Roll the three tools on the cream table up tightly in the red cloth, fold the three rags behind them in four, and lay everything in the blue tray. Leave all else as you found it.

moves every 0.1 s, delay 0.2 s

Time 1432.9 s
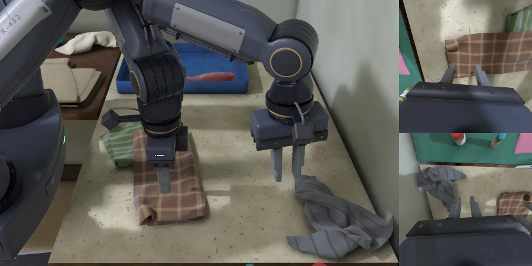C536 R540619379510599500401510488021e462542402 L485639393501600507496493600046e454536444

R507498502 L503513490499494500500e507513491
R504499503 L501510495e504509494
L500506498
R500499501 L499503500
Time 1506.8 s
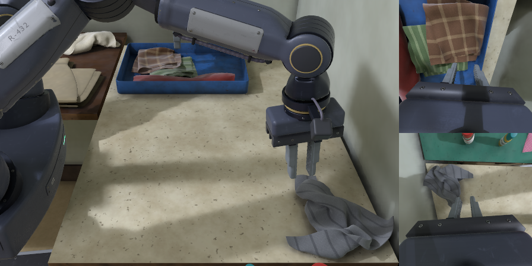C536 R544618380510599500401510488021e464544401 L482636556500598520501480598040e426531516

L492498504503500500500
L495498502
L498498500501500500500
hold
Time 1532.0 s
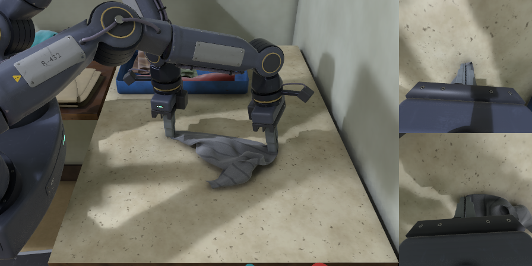C536 R545653439518598492461500408002e461574423 L483653455502600500523499597002e447528479

L499502500500500500504
R499503499500500500504
L499501500
R499502499
L499502500
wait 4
R498498499501499500500 L499497500
R498493499 L499493499
R497489499501498500500 L499489499
R497487499500498500500 L499487499
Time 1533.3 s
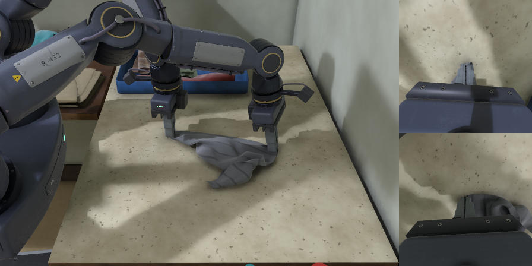C536 R544652439518598493461501408002e461572423 L483652455502600500523499597002e447527479

R498487500500498500500 L500487499
R498487500501498500500 L500488499
R498488499501498501500 L499488499
R497489499501498501500 L499488499
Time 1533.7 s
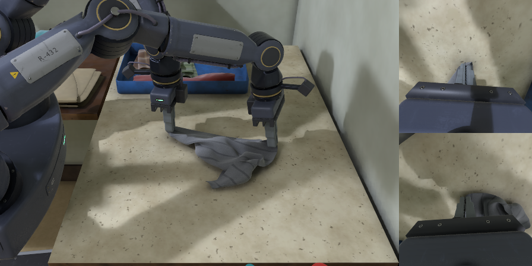C536 R544647439518598494464501407002e460569423 L483648455502600500523499597002e443525480

R498492499 L499493499500500501500
R499496500
hold
hold
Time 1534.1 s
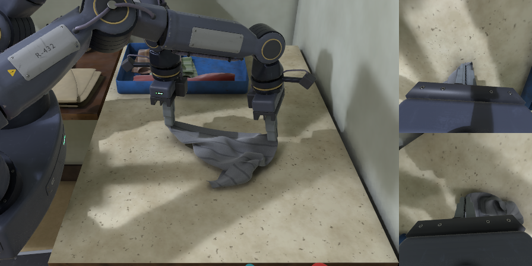C536 R543644439517598495466502406002e459567423 L483644454501600500523499597002e442523481

hold
R498497498 L499497499
R498495496501500500500 L499495499500501499500
R496490493502501501500 L498490498501502499500
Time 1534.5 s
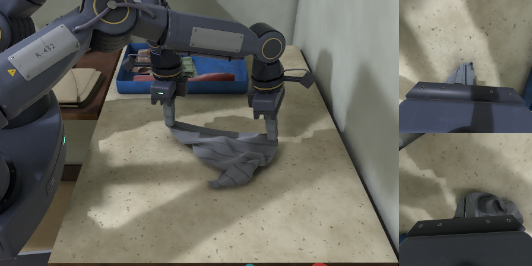C536 R543644439517598495466502406002e459566423 L483644455501600500523499597002e442523481

R495487490503501503500 L497486497502504500500
R493482487504502504500 L496482496503505500500
R493481486504502504500 L497481496503505499500
R492479485504502504500 L496480496503505499500
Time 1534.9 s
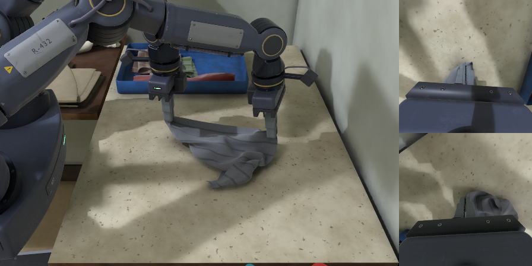C536 R542639436514599499464504407002e459561421 L482639454502600502527497596002e438521481

R492480485504502504500 L496479496502506500500
R493480485504502504500 L496479496502506500500
R493480486504502504500 L497479496503506499500
R493479485504502503500 L497480496503506499500
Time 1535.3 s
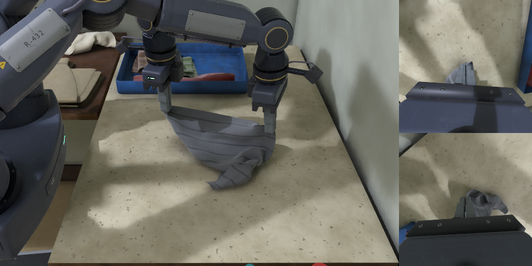C536 R539631430509600504461507408002e458553417 L481631453503600505534494594002e433517481

R492479485503503503500 L498480497502506500500
R493479486502504502500 L499479498502506500500
R493479486501506501500 L500479499502507500500
R492479486501507500500 L501480500501508499500
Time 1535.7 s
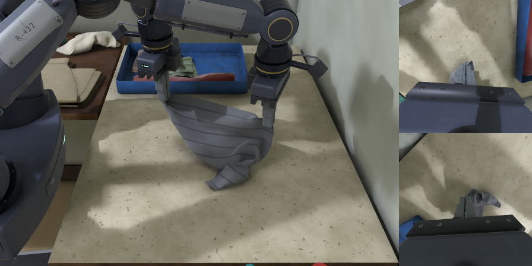C536 R536622424505600508457510410002e457547413 L480622451504600509542490590002e427515482

R492479486501508500500 L502480501500508500500
R492480487501508500500 L502480501500508500500
R492480486500508500500 L502479501501508500500
R492479486500508500500 L502479501501508499500
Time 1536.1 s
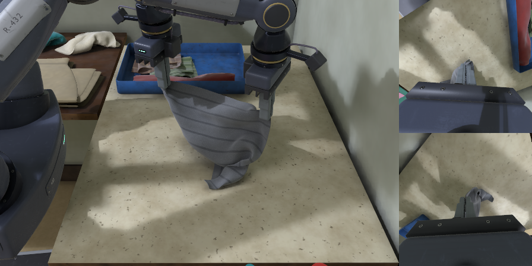C536 R534614419506599509448511415002e453540411 L481614452506599509552490585002e423513484

R492478486500509500500 L502479501501508499500
R492479486500509500500 L502479501500508500500
R492480486500508500500 L502479501500508500500
R492479486501508500500 L503479501501509500500
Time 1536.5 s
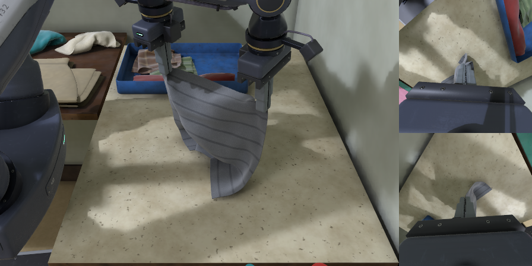C536 R531606414507599509438511422002e449535410 L482606452508599509561488578002e419512485

R492479486501509499500 L504480501501509499500
R491479487500510499500 L506480501501510500500
R490479488500511499500 L507479503500510500500
R490479489500511500500 L509479503500511499500
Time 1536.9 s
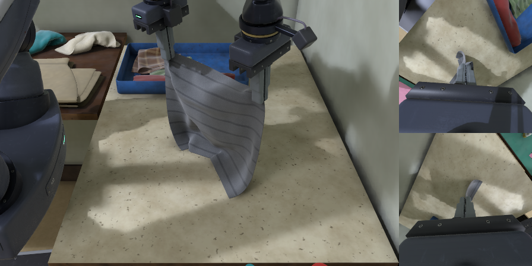C536 R527597408509599509429513431002e444530408 L484597453509599509571488569002e416511486

R490479489501511500500 L510479504501511499500
R490479490501511500500 L511479504501512499500
R490479489500512499500 L511479504501512499500
R490479489500512499500 L511479504500512499500
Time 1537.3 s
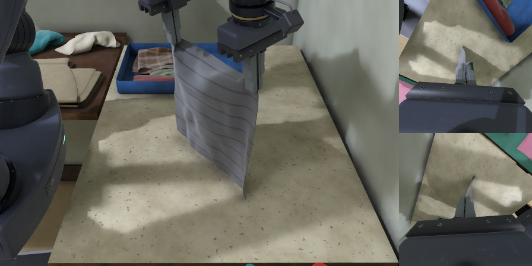C536 R523588403511599508418514445002e439526407 L489588455511599507582487555002e416511487

R490479489500512499500 L510479503501512499500
R490480490501512500500 L511480503501512499500
R490482491501511500500 L512482502501511499500
R490487492500511500500 L512487502500511499500
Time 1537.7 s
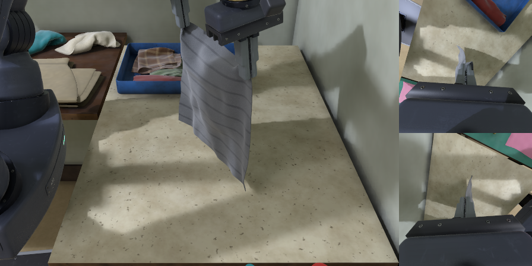C536 R520581400514599506410515458002e434523406 L493580456513599506590485542002e416512488

R490490493500511500500 L513490502500511500500
R491493495500511500500 L514493502500511500500
R491495496500511500500 L515495501500511500500
R491496496500511500500 L514496500500511499500
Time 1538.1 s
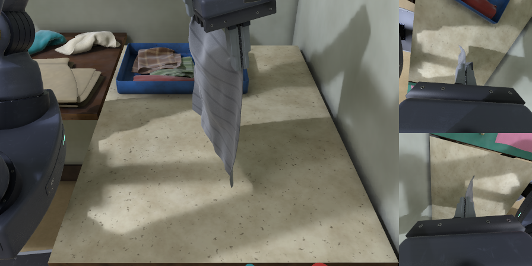C536 R516576397515599504405515474002e430521407 L500576457514599504595485526002e420513488

R491496496500511500500 L514496501500510499500
R492496496500511500500 L514496501500510500500
R492496497499510500500e493499502 L514496501500511500500
R492496497500509500500e494499501 L512496500500510500500
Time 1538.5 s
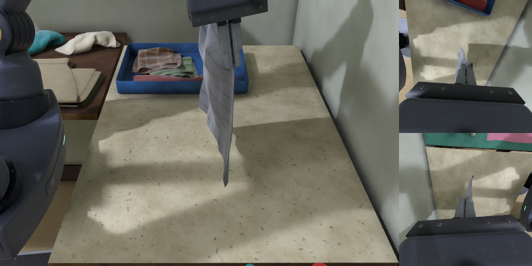C536 R513575396515599502402515488002e427521409 L506575458515599502598485513002e425515488

R492496497500508500500 L510496500501508499500
R494497497500506500500 L507497500501506499500
R497498498500504500500 L504498500500503500500
R498499499
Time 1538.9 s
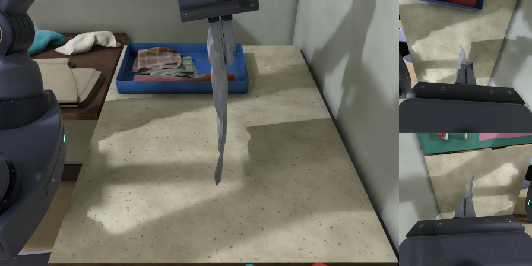C536 R511574395515599500401515499002e425521410 L510573458515599500599485501002e428517487

L500499499500501500500
hold
hold
hold
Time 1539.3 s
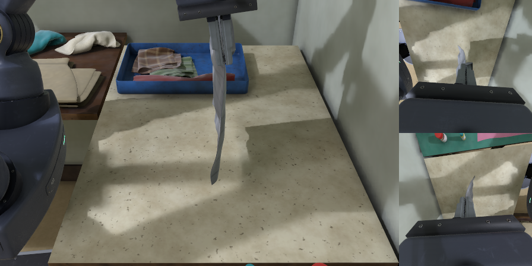C536 R510574395515599500401515501002e425521410 L511573458515599500599485499002e429517487

hold
hold
hold
hold
